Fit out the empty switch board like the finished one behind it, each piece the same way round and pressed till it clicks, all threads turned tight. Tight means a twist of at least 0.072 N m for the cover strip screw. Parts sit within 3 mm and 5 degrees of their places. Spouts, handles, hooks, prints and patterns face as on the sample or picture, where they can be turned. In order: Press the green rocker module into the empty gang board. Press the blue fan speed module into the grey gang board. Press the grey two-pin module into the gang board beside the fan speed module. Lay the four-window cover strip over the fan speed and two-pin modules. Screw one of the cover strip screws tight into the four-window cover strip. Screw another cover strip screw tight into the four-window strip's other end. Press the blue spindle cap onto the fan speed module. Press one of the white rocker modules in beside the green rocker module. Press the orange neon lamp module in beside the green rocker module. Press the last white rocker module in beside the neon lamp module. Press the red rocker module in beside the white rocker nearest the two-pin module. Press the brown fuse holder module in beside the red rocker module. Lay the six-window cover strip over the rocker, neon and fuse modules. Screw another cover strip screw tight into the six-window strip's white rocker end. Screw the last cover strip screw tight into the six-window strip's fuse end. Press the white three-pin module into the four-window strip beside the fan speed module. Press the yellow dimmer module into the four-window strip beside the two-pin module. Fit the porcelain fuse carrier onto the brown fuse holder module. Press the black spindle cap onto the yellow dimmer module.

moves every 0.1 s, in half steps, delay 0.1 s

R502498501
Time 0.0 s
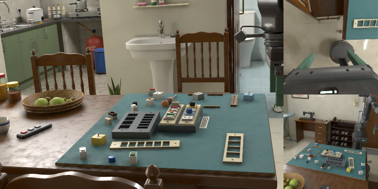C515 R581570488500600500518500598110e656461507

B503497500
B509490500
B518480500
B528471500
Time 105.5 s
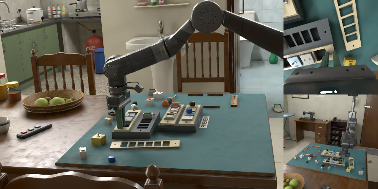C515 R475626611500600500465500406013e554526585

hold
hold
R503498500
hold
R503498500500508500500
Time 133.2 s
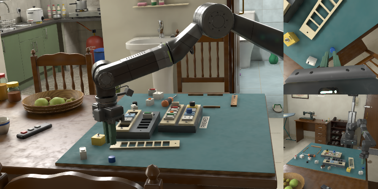C515 R469622559501600500567500426013e555526557

R503508497
hold
R502498501
hold
R502498501500500500525
hold
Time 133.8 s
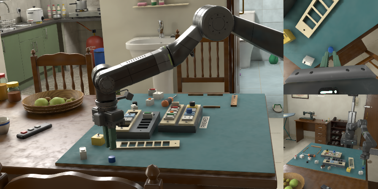C515 R469623557500600500568500427013e554528556

R502502501
R501516498
R500532497
R500542497
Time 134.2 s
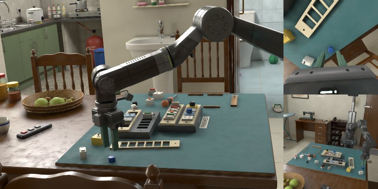C515 R469625557500600500568500427038e554529556

R501544498
R503530500
R503516503
hold
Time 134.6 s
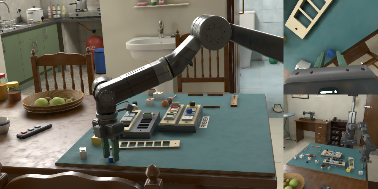C515 R469634557501600500568500427038e552535555

hold
hold
R502498501499500502462
hold
hold
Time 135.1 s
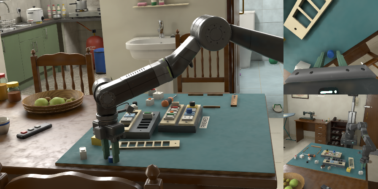C515 R469635557500600500568500427038e552535555

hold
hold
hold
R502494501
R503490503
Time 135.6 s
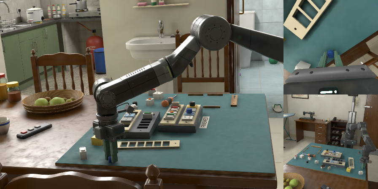C515 R469635557500600500568500427022e552535555

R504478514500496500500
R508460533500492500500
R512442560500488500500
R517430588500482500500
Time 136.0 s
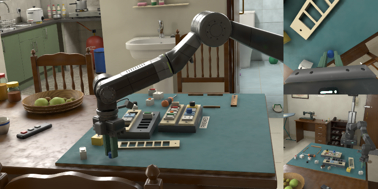C515 R469630560500600500570500429022e553531557

R519432608500478500500
R522442616500476500500
R521460617501476498500
R521478617501476498500
